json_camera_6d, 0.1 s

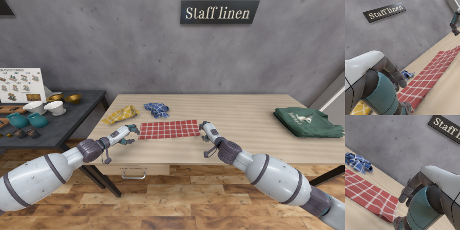R 201 119 767, -10 26 96, -14 -96 24, 35, tips 22 30 153, 30 86 154, 6 85 154. L -245 138 741, 34 30 89, -46 88 -12, 35, tips 21 -31 153, 30 -86 154, 6 -86 154. Base. Head 0 40. Camera 1454, 0 -76 -64
{"right": {"position": [0.201, 0.119, 0.767], "rotation": [-0.985, 0.111, -0.133, -0.141, -0.960, 0.242], "gripper": 0.035, "thumb": [0.022, 0.030, 0.153], "index": [0.030, 0.086, 0.154], "middle": [0.006, 0.085, 0.154]}, "left": {"position": [-0.245, 0.138, 0.741], "rotation": [0.821, 0.367, -0.438, -0.458, 0.881, -0.121], "gripper": 0.035, "thumb": [0.021, -0.031, 0.153], "index": [0.030, -0.086, 0.154], "middle": [0.006, -0.086, 0.154]}, "base": [0.000, 0.000, 0.000], "head": [0.000, 0.700]}

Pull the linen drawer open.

{"right": {"position": [0.203, 0.119, 0.764], "rotation": [-0.982, 0.128, -0.141, -0.160, -0.955, 0.249], "gripper": 0.039, "thumb": [0.022, 0.027, 0.153], "index": [0.030, 0.089, 0.154], "middle": [0.006, 0.088, 0.154]}, "left": {"position": [-0.246, 0.140, 0.734], "rotation": [0.826, 0.360, -0.434, -0.447, 0.887, -0.114], "gripper": 0.035, "thumb": [0.021, -0.030, 0.153], "index": [0.030, -0.086, 0.154], "middle": [0.006, -0.086, 0.154]}, "base": [0.000, 0.000, 0.000], "head": [0.000, 0.698]}
